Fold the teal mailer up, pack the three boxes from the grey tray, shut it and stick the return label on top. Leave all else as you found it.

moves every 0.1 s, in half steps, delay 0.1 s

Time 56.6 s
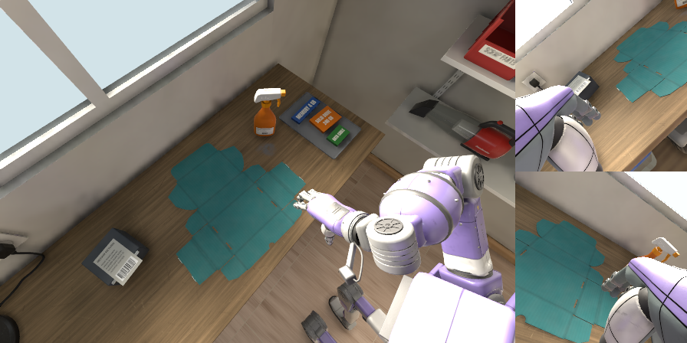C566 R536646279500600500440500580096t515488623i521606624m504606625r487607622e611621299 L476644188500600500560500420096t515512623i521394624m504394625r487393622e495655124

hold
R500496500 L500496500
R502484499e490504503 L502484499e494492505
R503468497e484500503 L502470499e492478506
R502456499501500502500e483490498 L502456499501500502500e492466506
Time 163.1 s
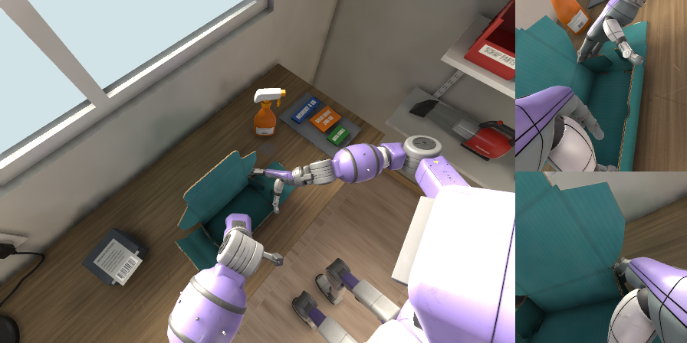C566 R502684307438546436433512574096t524464608i522629609m503626612r483642601e622653330 L488671271484596475501475403023t515479624i515427625m506456574r490459566e465622191

hold
hold
hold
hold
R497508503504500502500 L485478491509504495500
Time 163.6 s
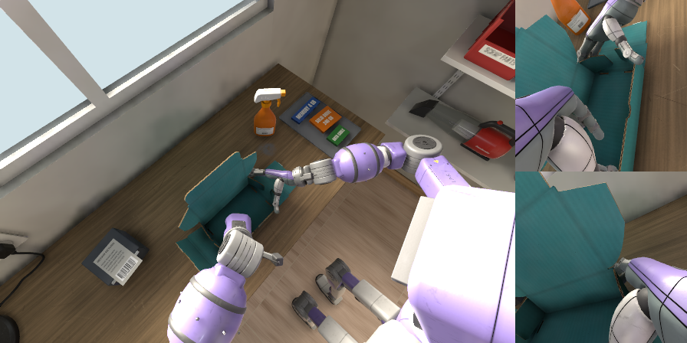C566 R502684307438546436434513574096t521465608i522628609m503626612r483642601e622653330 L488671271484596475501475403023t515479624i515427626m506456574r490459566e465622191

R497512503505498503500 L470456483518508490500
L458456475524512488500
Ri501499501 L450468471527514486500
L447476471530514486500
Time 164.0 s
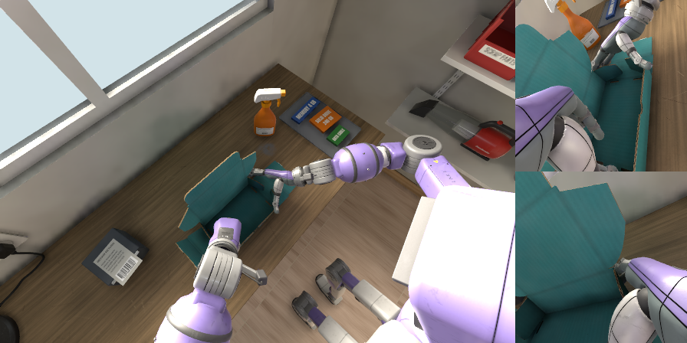C566 R502684307439546436433512573096t523464608i522628609m503626612r483642601e621653330 L482663267490599489493488401023t515479624i515427626m506456574r490459566e467621180

L445478471531514485500
L445482465531516485500
L443486459531516487500
L442492452532516489500
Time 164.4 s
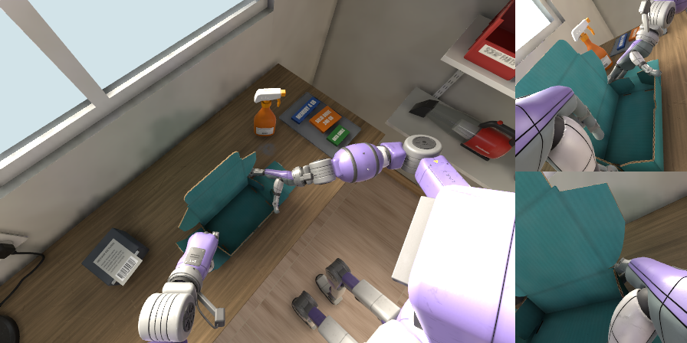C566 R502684307439546436433513573096t523464608i522629609m503626612r483642601e621652330 L469658260503599515481515403023t515479624i515427626m506456574r490459566e475623158

L441498447534516490500
L441502445533516493500
L445502449531516493500
L466500468520510496500
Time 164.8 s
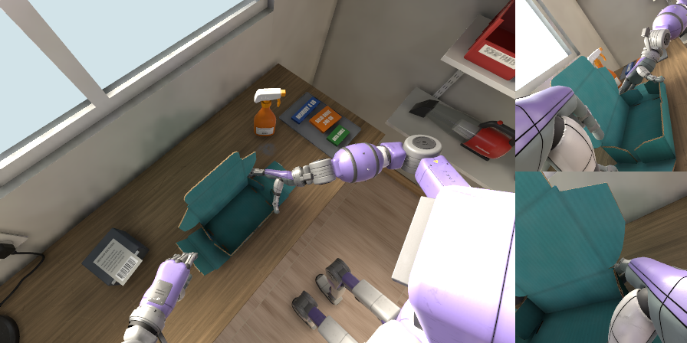C566 R502684307439546436433512573096t523464608i522629609m503626612r483642601e621652330 L459658251511593535473537411023t515479624i515427626m506456574r490459566e480622150

L488500489
hold
hold
hold
hold
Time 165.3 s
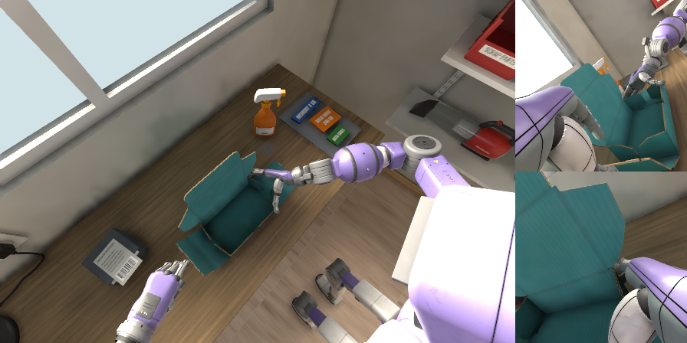C566 R502684307439546436433513573096t523464608i522629609m503626612r483642601e621652330 L456657248513591540471542414023t515479624i515427626m506456574r490459566e481622149

Rm501496505
Rm501497504
Rm501499503
Rm501501501
Rm501501502
Rm500503500
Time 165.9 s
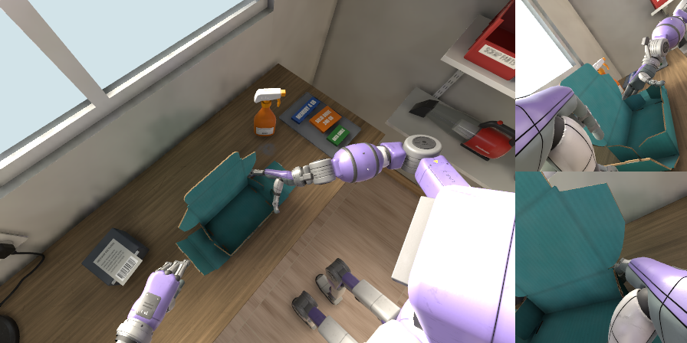C566 R502684307439546436433513573096t523464608i522629609m505626616r483642601e621652330 L456657248513591540471542414023t515479624i515427626m506456574r490459566e481622149

Rm499505499
hold
hold
R498510504t495501502i500499501m500501500 L471534487506512498500
Rt501500500i500500501m500498500 L450568477511522494500
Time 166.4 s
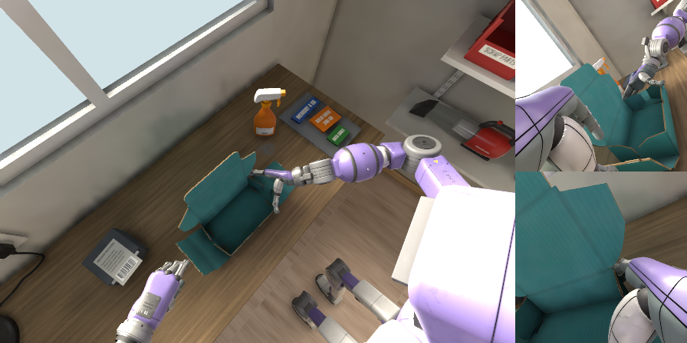C566 R502684307439546436433513573096t523464608i522629609m504630615r483642601e621652330 L456657248513591540471542414023t515479624i515427626m506456574r490459566e481622149

R495508504t499499499i500501499m500499500r500501499 L460592483512518495500
R497506503i500502498m500501499r500502498 L487592497509508498500
Ri500502497m500503497r500502497 L501560502504502499500
Ri500502497 L501522502
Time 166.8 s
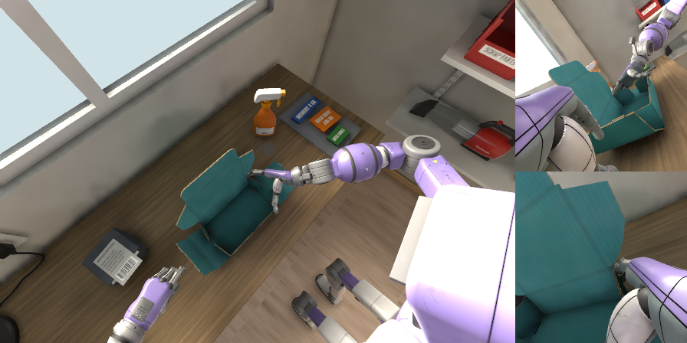C566 R501685308439547436433512573096t527463606i522630608m504630615r483643600e621653330 L449674246521587545463550421023t515479624i515427626m506456574r490459566e476627156

Rt494500500m500503495r502497501
Rt493500500i499500499m500502496
Rt492501500
Rt492501501
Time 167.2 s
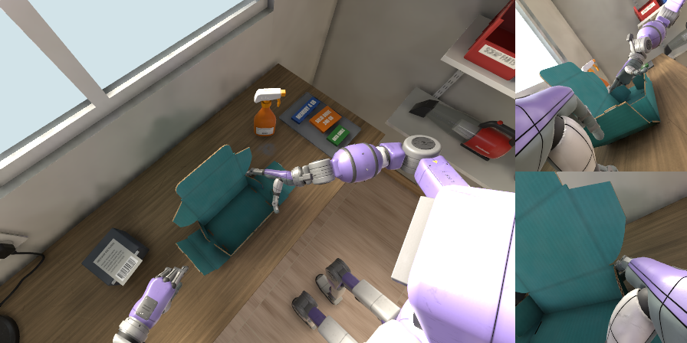C566 R501685307439547436433512573096t526462605i522633605m504633610r485641600e621653330 L449677246521587545463550422023t515479624i515427626m506456574r490459566e476627156

Rt491501502
Rt490502502
Rt489502501i501500501
Rt489502501
Rt488502501i501499501 L498500501
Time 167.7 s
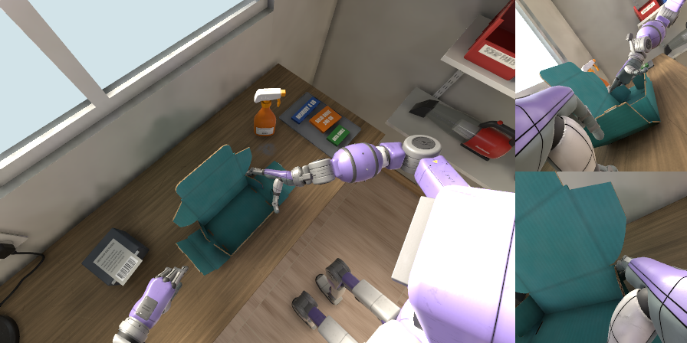C566 R501684307439546436433512573096t523463606i521633605m504634609r485640600e621653330 L449677246521587545463550422023t515479624i515427626m506456574r490459566e476627156

hold
Rt488502502 L505498506502502499500
Ri501499502 L514496514505502496500
Rt488502502 L519496520509500495500
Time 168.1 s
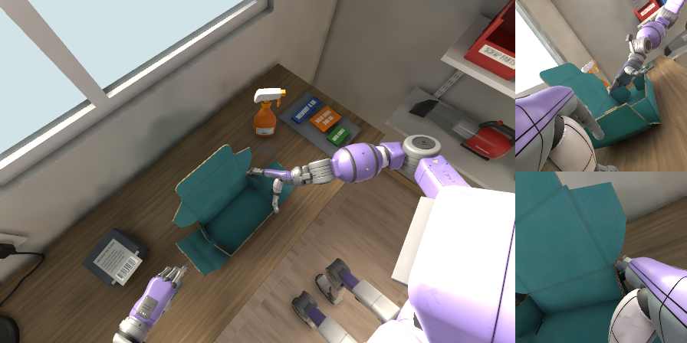C566 R501684307439546436433513573096t522463606i521633605m504634609r485640600e621653330 L450676247522586546463551422023t515479624i515427626m506456574r490459566e476627157

Rt487502501i501498502 L522496523510500497500
L523496525509500495500
Rt487502501 L531492534512502493500
Rt486502501i501498501 L538488543516500492500
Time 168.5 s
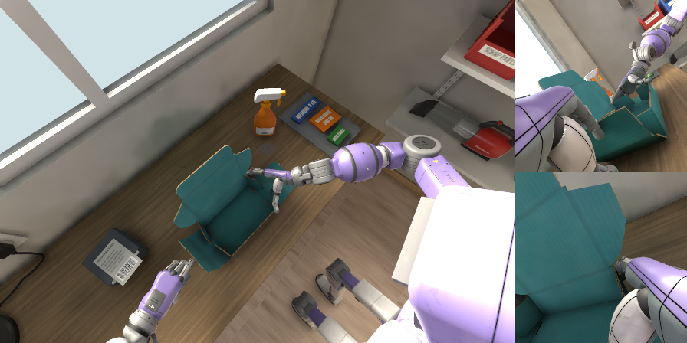C566 R501684307439546436433513573096t522463606i522632606m504634609r485640600e621652331 L455675252525582552465557426023t515479624i515427626m506456574r490459566e476629156

L545490548515500493500e507542499
Rt486503501 L548492551513500494500e505544506
L545498551512500495500e505550512
Rt486503501i501499500 L542508548512500495500e509556511
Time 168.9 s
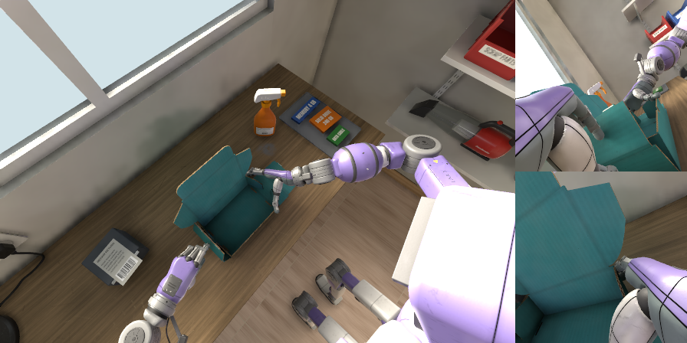C566 R501684307439546436433513573096t520463606i522632606m504634609r485640600e621652331 L467672264529574561468567433022t515479624i515428625m506456574r490459566e477640158

L530518540509502495500e508560519
L513528531506506498500e506560529
Rt487503502 L503526523497508503500e500542531
L503518516484508508500i500501500e492512525
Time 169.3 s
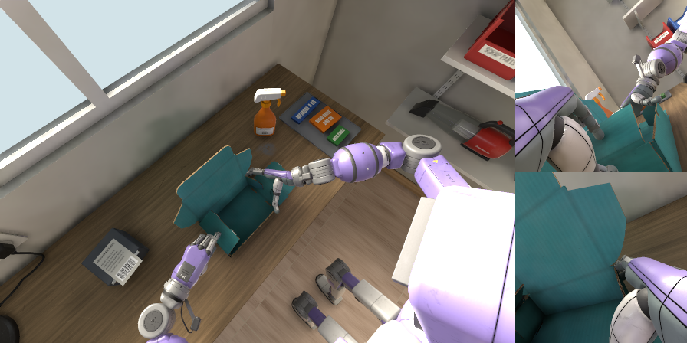C566 R501684307439546436433513573096t520463606i522632605m504634609r485640600e621652331 L471676270532571563467571437023t515479624i515427626m506456574r490459566e478650161

Ri500499501 L503508510475508513500
L505506509473510514500
L505506509473510514500
L505508509474510516500
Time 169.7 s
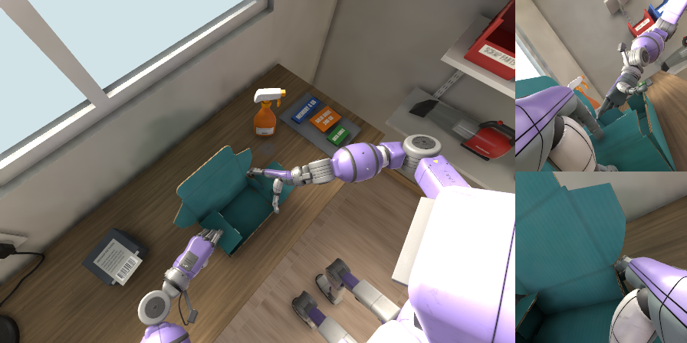C566 R501684307439546436433513573096t520463606i522632605m504634609r485640600e621652331 L472678272529583548457556429022t515479624i515428625m506456574r490459566e476650167

L506508508474510516500
L505508506476508515500
Rt486503502 L505506506479508515500
L505506506480508517500
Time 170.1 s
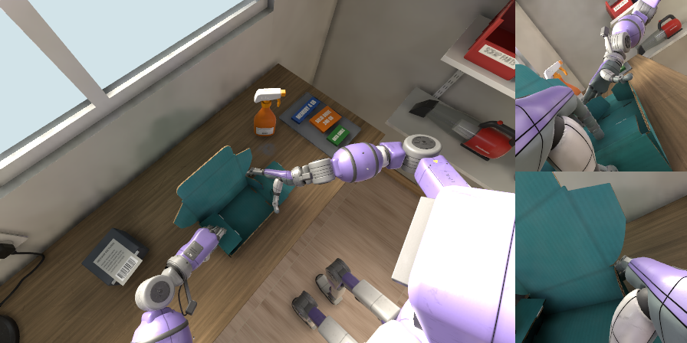C566 R501684307439546436433513573096t520463606i522632605m504634609r485640600e621652331 L473680272520594529445535424022t515479624i515428625m506456574r490459566e472647174

L504508505479510515500
Rt486503502 L502508506480510514500
Ri501500502 L504512507477508516500
L506518508474504519500
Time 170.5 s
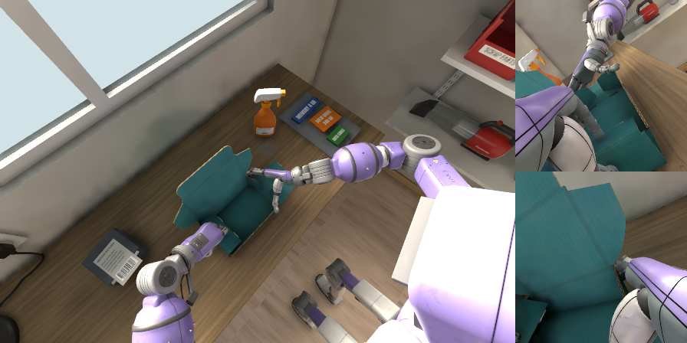C566 R501684307439546436433513573096t520463607i522632605m504634609r485640600e621652331 L473682273510599513437516424022t515479624i515428625m506456574r490459566e470647181

L505516506478500518500
L501510502i500501499
Ri500498501 L498504501497500503500
Rt487503501
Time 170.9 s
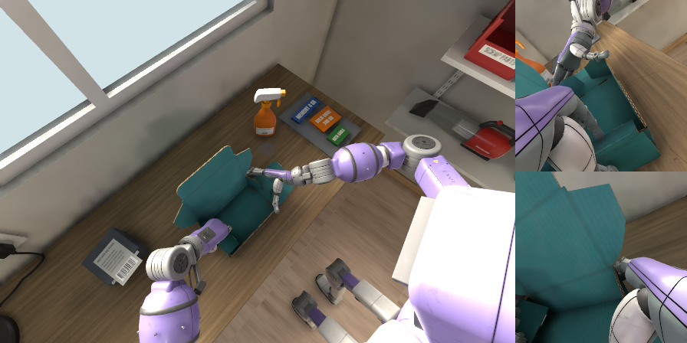C566 R501684307439546436433513573096t520463607i522633606m504634609r485640600e621652331 L474684273502600503436504423022t515479624i515428625m506456574r490459566e469646184

Ri500497501 Li500501500
R501512504t489506504i500494504m500490505r502483511
R504512505t493506506i499496503m500489506
R508512506t494505505i499497501 Li500501501
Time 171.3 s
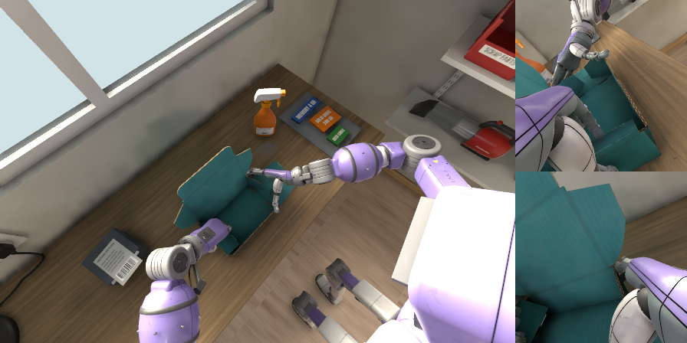C566 R501684307439547436433513573096t522464607i522630608m504626613r487627610e621652331 L474684273502600503436504423022t515479624i515428625m506456574r490459566e469646184

R507510505t493505504m500498500
R507510505t492505504
Rt491505504i500501499
Rt491506503i500499501m499496501r500498501
